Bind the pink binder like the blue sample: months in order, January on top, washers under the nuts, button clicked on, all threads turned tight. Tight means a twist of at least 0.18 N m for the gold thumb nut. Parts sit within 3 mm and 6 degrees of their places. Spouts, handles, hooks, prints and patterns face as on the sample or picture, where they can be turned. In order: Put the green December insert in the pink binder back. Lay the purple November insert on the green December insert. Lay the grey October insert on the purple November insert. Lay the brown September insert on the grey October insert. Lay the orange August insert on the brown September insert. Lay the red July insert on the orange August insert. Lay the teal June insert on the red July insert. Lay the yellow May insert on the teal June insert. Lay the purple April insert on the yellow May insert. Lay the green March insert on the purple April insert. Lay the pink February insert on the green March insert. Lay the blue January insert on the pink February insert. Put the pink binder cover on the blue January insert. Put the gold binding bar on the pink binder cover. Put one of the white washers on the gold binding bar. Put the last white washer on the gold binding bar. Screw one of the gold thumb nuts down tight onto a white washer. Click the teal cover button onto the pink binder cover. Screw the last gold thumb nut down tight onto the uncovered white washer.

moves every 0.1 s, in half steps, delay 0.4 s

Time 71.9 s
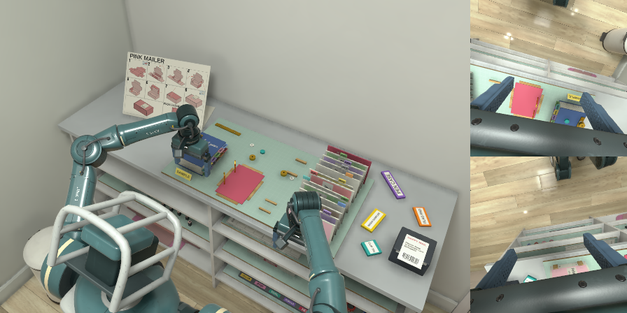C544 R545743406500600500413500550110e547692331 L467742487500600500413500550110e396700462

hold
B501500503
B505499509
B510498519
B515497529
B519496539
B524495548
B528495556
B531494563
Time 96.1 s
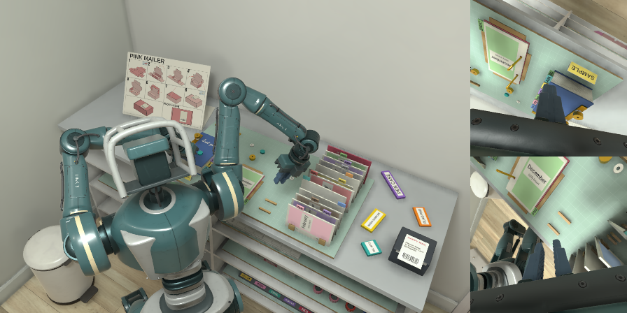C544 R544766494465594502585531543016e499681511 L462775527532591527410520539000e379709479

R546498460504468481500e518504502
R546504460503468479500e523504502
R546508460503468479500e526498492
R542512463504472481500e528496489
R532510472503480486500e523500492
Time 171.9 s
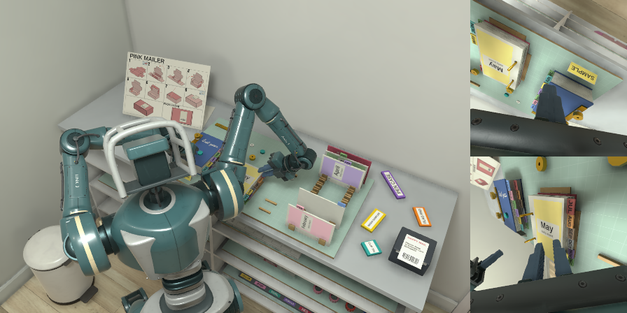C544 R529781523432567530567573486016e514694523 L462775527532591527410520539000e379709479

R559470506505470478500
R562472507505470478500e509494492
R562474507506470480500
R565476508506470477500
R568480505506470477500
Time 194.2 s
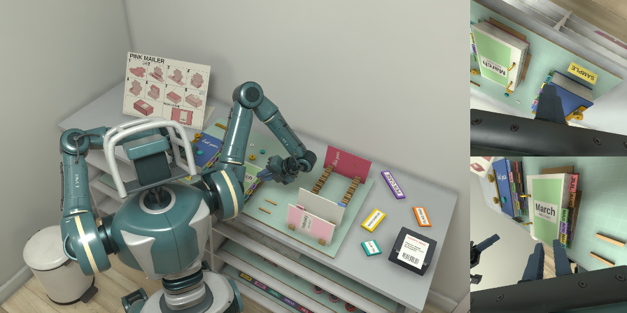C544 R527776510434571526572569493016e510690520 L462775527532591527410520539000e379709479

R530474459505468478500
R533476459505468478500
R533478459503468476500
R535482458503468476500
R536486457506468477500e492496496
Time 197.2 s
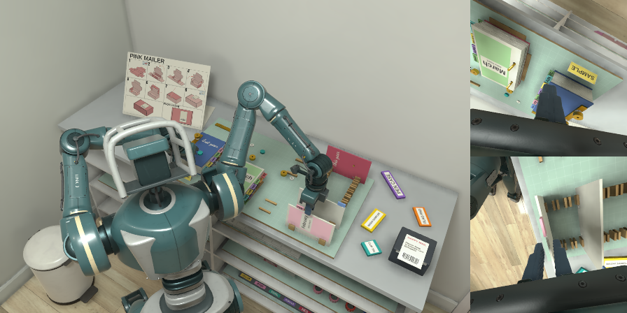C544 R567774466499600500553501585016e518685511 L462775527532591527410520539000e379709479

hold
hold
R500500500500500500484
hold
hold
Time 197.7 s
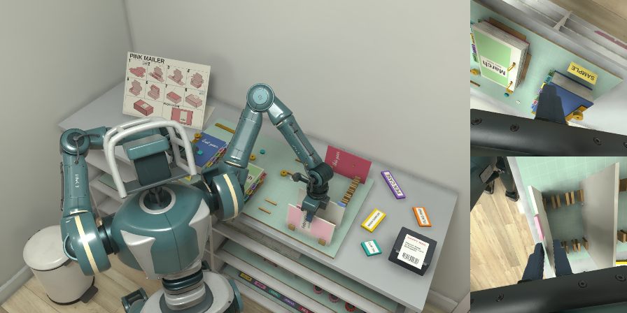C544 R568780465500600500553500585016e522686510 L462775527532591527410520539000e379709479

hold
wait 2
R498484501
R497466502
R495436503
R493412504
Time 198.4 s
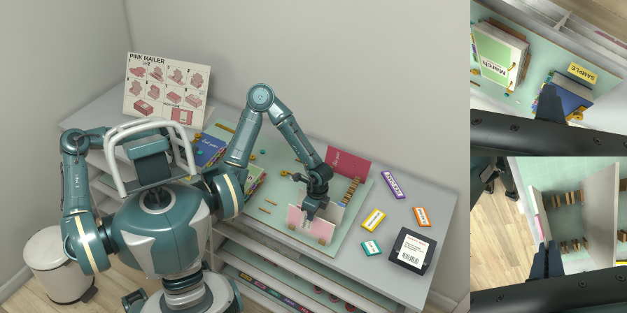C544 R568780465500600500553500585003e522686510 L462775527532591527410520539000e379709479

R493396504e447488506
R492394506e451486499
R492398506
R493408507
R489432509501502504500
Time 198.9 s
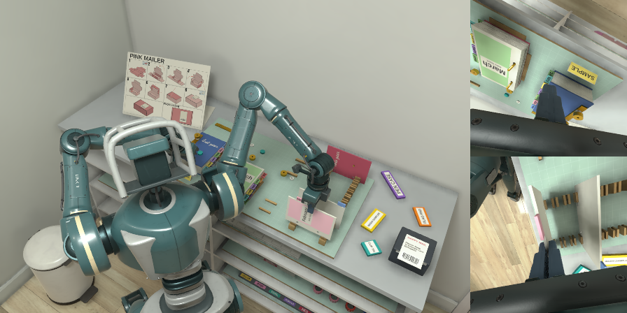C544 R567764466500600500553500585003e512684513 L462775527532591527410520539000e379709479

R484454513498508508500
R474470522497514517500
R464476533495522522500
R460480538496526527500e497520524
R457484540494526528500e497520521
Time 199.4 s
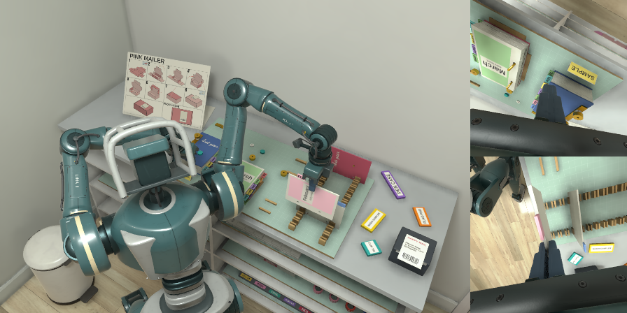C544 R564741468498600499554502584003e505683513 L462775527532591527410520539000e379709479

R454492542494526528500
R454500547494526528500
R454508547495528529500
R455514549497528528500e491514515
R457520547496528527500e483496499
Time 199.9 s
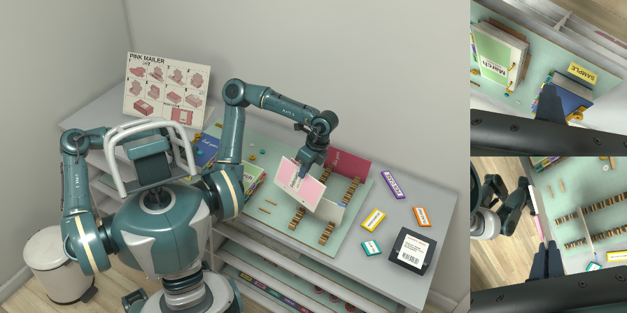C544 R554736477477597497568519571003e504689520 L462775527532591527410520539000e379709479

R458524545494526528500e482486490
R461532542494526528500e488484486
R464536543496528527500e495482484
R465538542496528527500e501482483
R467538541494528528500e508482480
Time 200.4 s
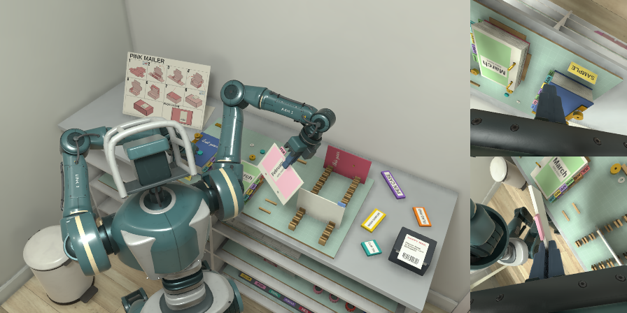C544 R542739489453588501576540550003e501691523 L462775527532591527410520539000e379709479

R470540539494526528500e516482477
R472542538494526528500e524480475
R474542536494528528500e533480474
R474542536493528526500e538484475
R475542535495528525500e539500491
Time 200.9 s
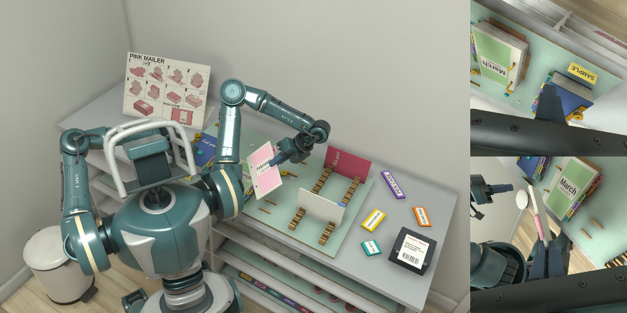C544 R533749500433574511573562529003e502687518 L462775527532591527410520539000e379709479

R475542535496528527500e545506492
R478542536494528528500e552506488
R478542536494526528500e551514493
R478542536493526526500e545524506
R476542537493528526500
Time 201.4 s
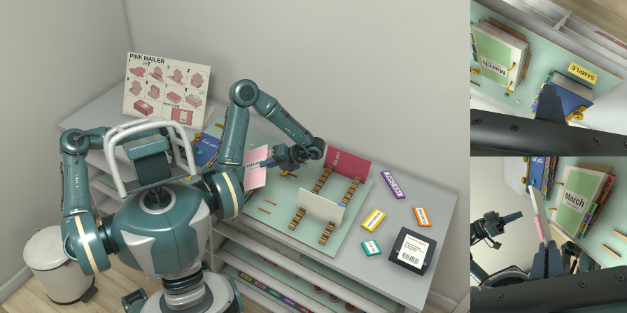C544 R526759509422558524562578510003e510684514 L462775527532591527410520539000e379708479

R477540534495528525500
R479536533497524524500
R484528527498518518500
R489518517498512511500
R494508506499506506500
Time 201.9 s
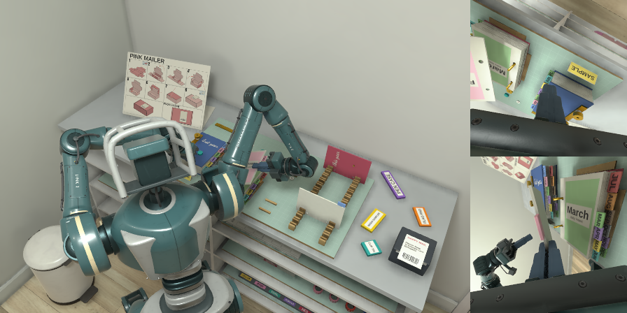C544 R519772519418538543538592491003e525691515 L462775527532591527410520539000e379709479

hold
hold
hold
R500504500
R500510500497498499500
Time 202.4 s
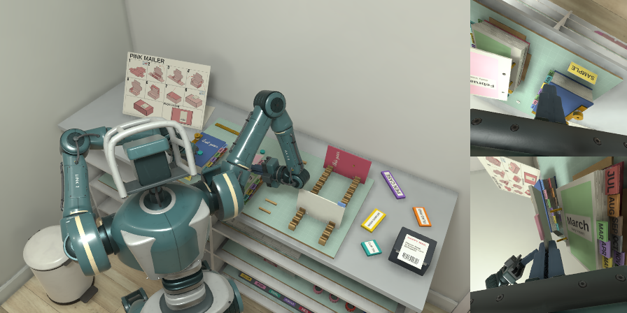C544 R516777524420529552525596485003e530695516 L462775527532591527410520539000e379709479

R500514500496498498500
R498514501497500495500
R498514501497500495500
R498510501497500495500
R500506500
hold
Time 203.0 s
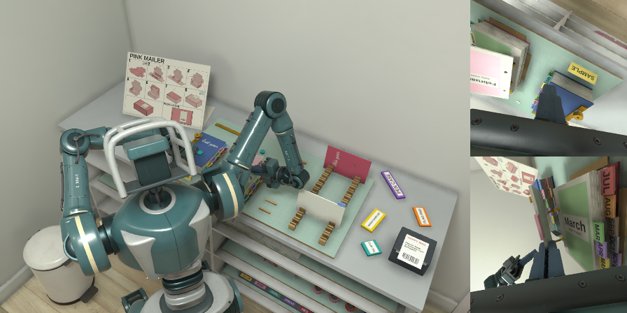C544 R516780524420531551526595484003e530696516 L462775527532591527410520539000e379709479

hold
hold
R500510500497500495500
R499520498492500488519
R504526495489500483500
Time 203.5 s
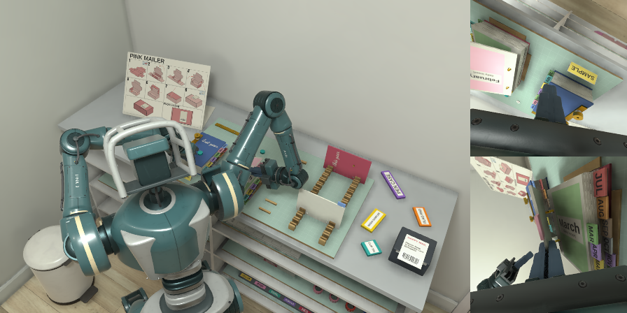C544 R515782525421534551529594482003e530696517 L462775527532591527410520539000e379709479

R509526492487500480500
R517522486489500483500
R522516483492498488494
R527506482496496491500
R525494483498494489500
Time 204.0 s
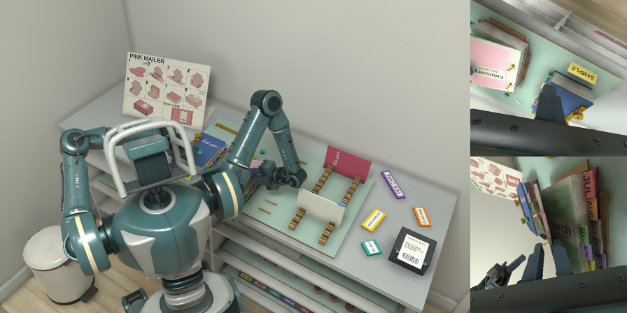C544 R516786524425546548539589476022e526696519 L462775527532591527410520539000e379709479

R519476485500486486500
R515462486503478483500
R515456486506472480500e450466493
R519454485505468478500e450466490
R524454482503468476500
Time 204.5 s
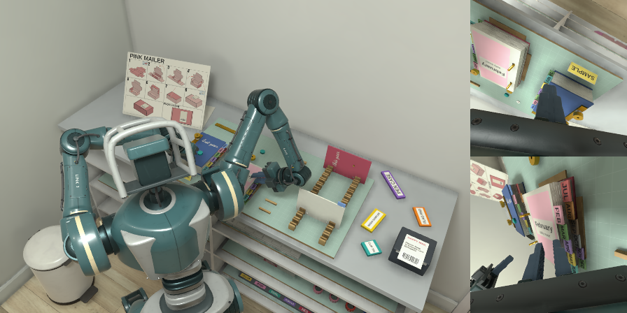C544 R522786519429556542550583475016e523695520 L462775527532591527410520539000e379709479

R529458479505468475500
R531464477506468477500
R533466478506468477500
R537470476505468478500
R539472472503468476500
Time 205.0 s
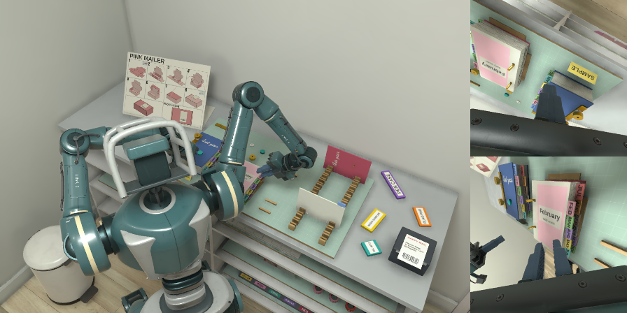C544 R528774515432569526571571496016e510688518 L462775527532591527410520539000e379709479

R542474472505470475500e488484482
R545476473506470477500e491482479
R545480470506468477500e498486482
R550484470503468476500e498490489
R551486469505468475500e499504506
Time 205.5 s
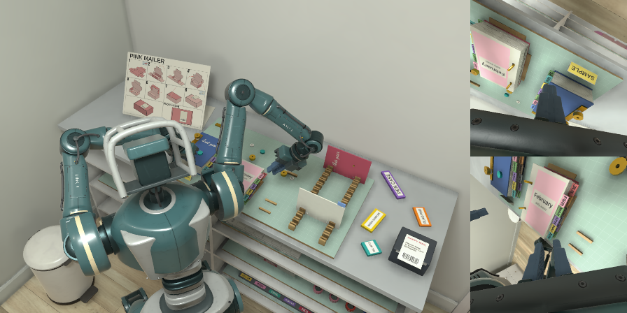C544 R538766508444582511582553521016e505684515 L462775527532591527410520539000e379709479

R551488469505468475500e499508510
R551492469505468475500e503508508
R552496470505470478500e507510510
R552500470503470476500e508506504
R551502471505468475500e507498496
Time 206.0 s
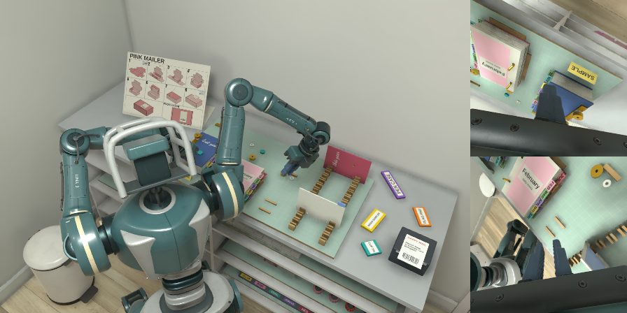C544 R551761500461592502581533547016e504683513 L462775527532591527410520539000e379709479

R549506473505468475500e508502502
R551512471505470475500e514506503
R549516473503470476500e516500495
R546516475505472478500e516498492
R534512482503478483500e514502500
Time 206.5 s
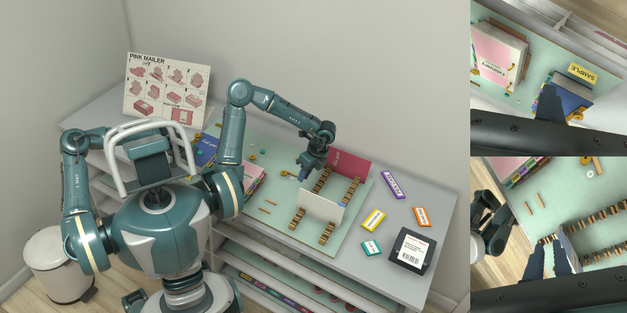C544 R565761493482598498569514571016e506683514 L462775527532591527410520539000e379709479

R521510488502486489500e511506505
R510504493
hold
hold
hold
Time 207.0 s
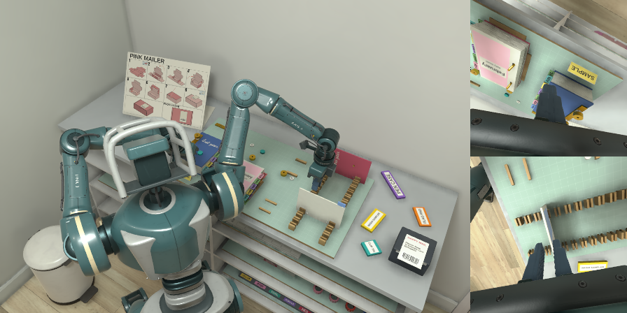C544 R575765487499600500553501584016e510684514 L462775527532591527410520539000e379708479

R508514497
R514530493
R521548488
R520556487
R515550490
R508538494e524506493
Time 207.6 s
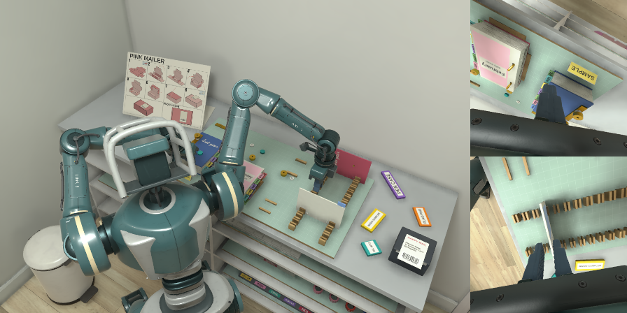C544 R577767486500600500553500585016e513685514 L462775527532591527410520539000e379709479

R503520498
hold
R500500500
R500500500500500500484
hold
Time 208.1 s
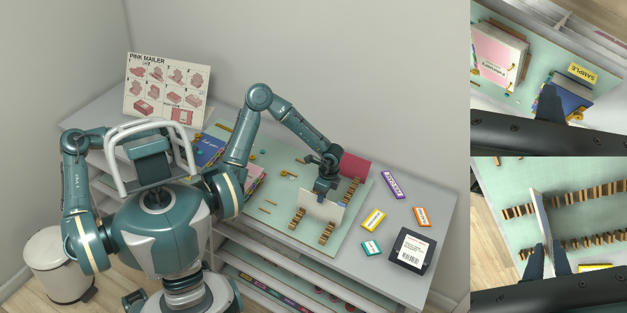C544 R581779484499600500553500585016e521687513 L462775527532591527410520539000e379709479

hold
hold
hold
hold
R500484500
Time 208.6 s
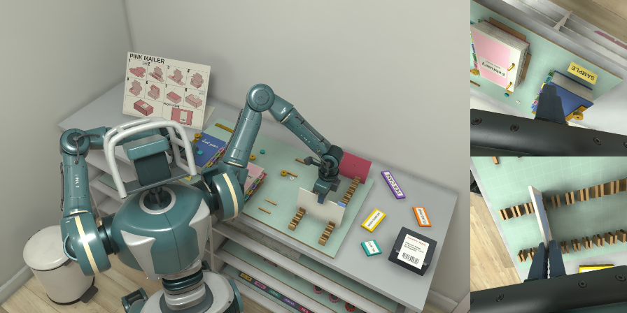C544 R581779484499600500553500585003e521687513 L462775527532591527410520539000e379709479

R498466501
R495436503
R492412506e456482498
R492396506e452478493
R492392506e459484496
R493398504e470502513
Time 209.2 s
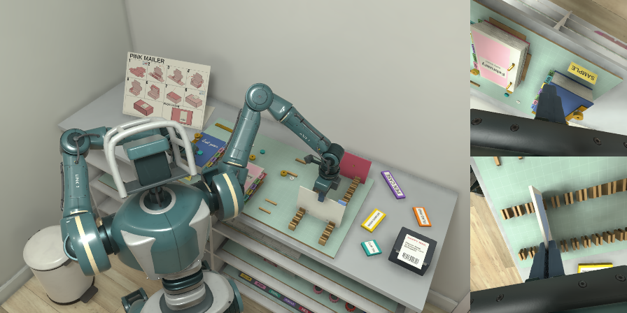C544 R580774484499600500553501585003e518686513 L462775527532591527410520539000e379709479

R493408507500498500500e479504512
R489432509503496501500
R483456514508492502500
R471472521517484503500
R462476530525478505500
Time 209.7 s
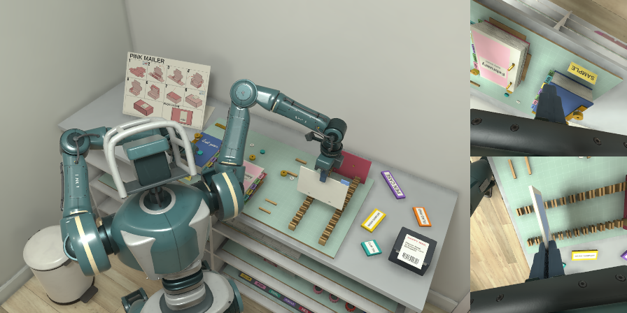C544 R578747486500600500553500585003e508684514 L462775527532591527410520539000e379709479

R455478534528476506500
R454482535528474506500e469480475
R450492537528474506500e472490487
R449502539528474506500
R446510538529474507500
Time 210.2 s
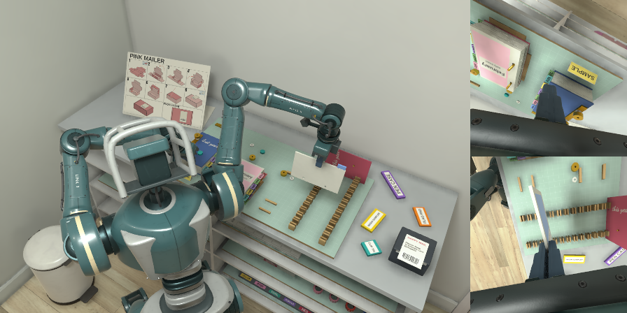C544 R571737491496599513542490590003e501678508 L462775527532591527410520539000e379709479

R448514537529472507500
R451520535528474506500
R452528532528474506500
R452532532528474506500
R455536530528474506500e512498497
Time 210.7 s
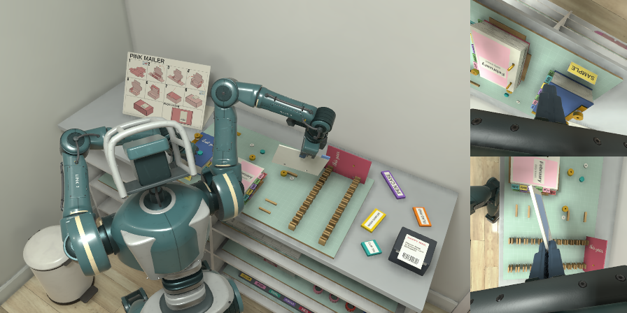C544 R557737501485592536521468592003e494675502 L462775527532591527410520539000e379709479

R457538529528474506500e523500502
R460542526529474507500e532502505
R460542524529474507500e540506507
R462542523528474506500e546512515
R462542523528474506500e551514519
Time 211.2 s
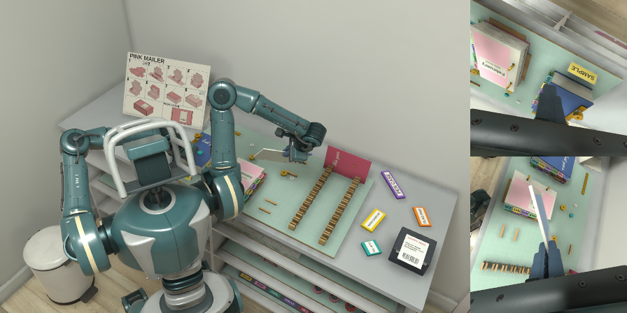C544 R545745509469580552501446584003e495673499 L462775527532591527410520539000e379709479

R464544521528474506500e559514509
R465544520529474505500e562520514
R466542518529474505500e564528520
R466542518528474506500e562536529
R466542518528474506500e563538523
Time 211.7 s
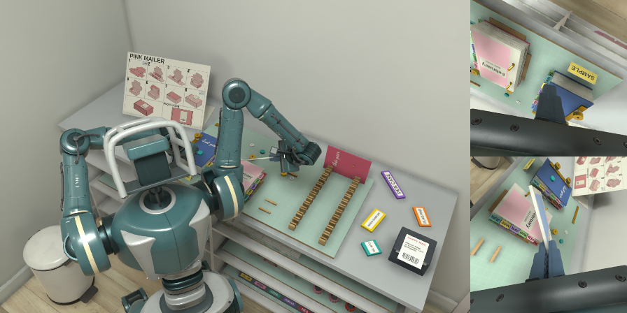C544 R534756515451562561487426566003e507676502 L462775527532591527410520539000e379709479

R466544518528474506500e563540519
R465542516528474506500e556546523
R465540516527474504500e551546519
R468538516524476503500e548540511
R474528512519482504500e536532507
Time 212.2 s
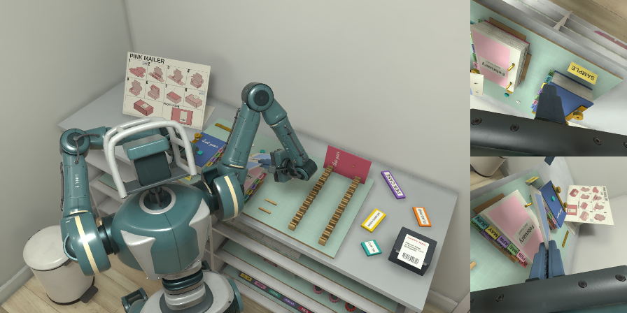C544 R525768520433543560479411540003e524685508 L462775527532591527410520539000e379709479

R483518507514490503500e518524510
R492508503506496501500
hold
hold
hold
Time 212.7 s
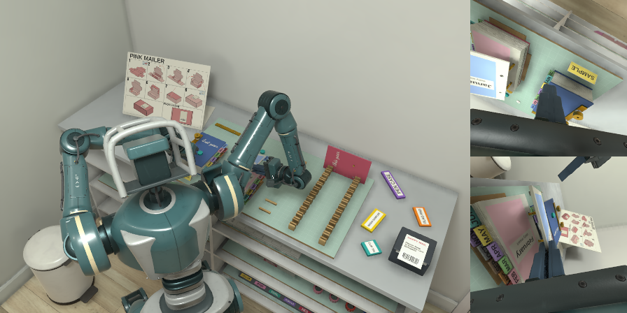C544 R517778524419527553477404515003e534695512 L462775527532591527410520539000e379709479

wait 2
R501504497500498500500
R501510497500496500500
R501512497
R502510499
R500512500
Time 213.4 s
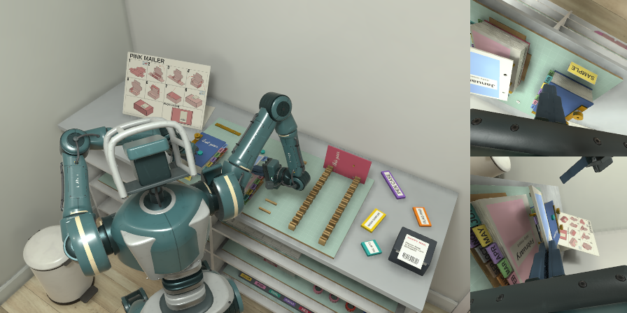C544 R516779524419527552477404514003e534695512 L462775527532591527410520539000e379709479

R500514500
R500514500
R500510500
hold
hold
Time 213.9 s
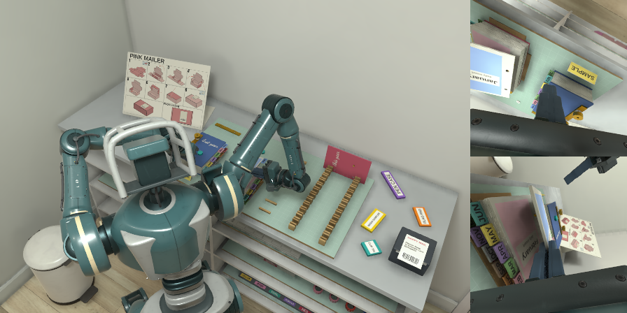C544 R516782524418527551477404514003e537698513 L462775527532591527410520539000e379709479

hold
R500506500
R500514500498500497519
R500512500493500490500
R499506498489500483500
R499502498486500478500
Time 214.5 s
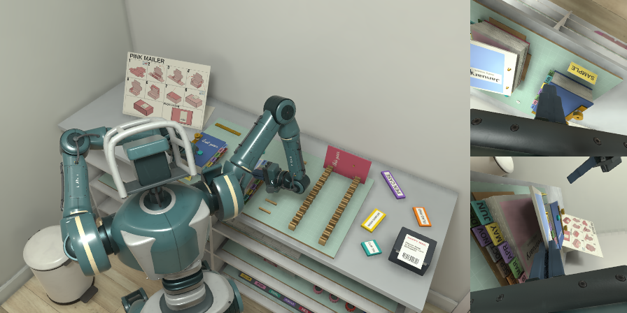C544 R516784524418527551477404514003e538699513 L462775527532591527410520539000e379709479

R501504497486502478500
R506510494488502482500
R513514491490500485500
R523510487493500490500
R528502484496500493494
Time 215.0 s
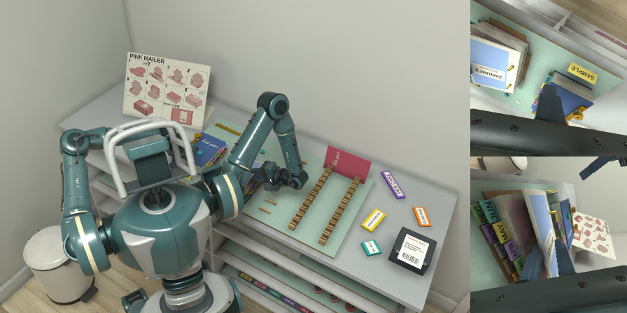C544 R516786524424543548463410523022e530694515 L462775527532591527410520539000e379709479

R528492491492506496500
R528482503488512496500
R533468517485518495500
R540460524481524496500
R546454527478530495500
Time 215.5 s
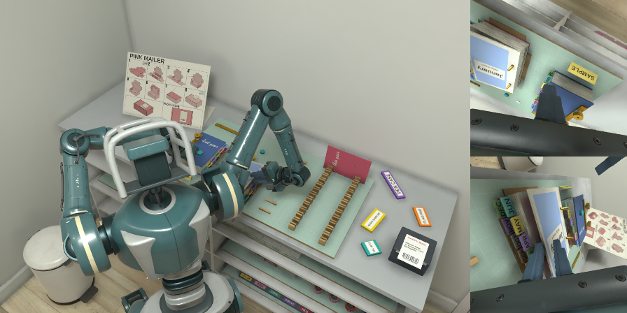C544 R522787521429553546456415530016e527693516 L462775527532591527410520539000e379709479

R551456526478532495500
R558456526478530495500
R564460525476530497500
R567464525475530495500
R568466523477532494500
